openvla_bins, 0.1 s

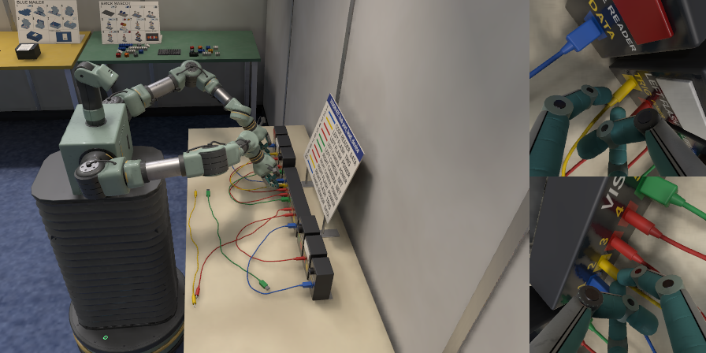R 51 28 1748, 51 65 56, -85 46 25, 15, tips 0 28 103, 6 5 144, -9 5 144. L 20 -111 1929, 51 66 55, 85 -45 -27, 24, tips 0 -28 102, 14 -8 146, -14 -8 146. Base. Camera 1127, 4 -80 -60

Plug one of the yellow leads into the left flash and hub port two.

128 128 128 128 128 128 26 128 128 128 144 134 133 111 135 133 128 128 128 128 128 128 43 128 128 128 128 128 128 128 128 128 128 128 128
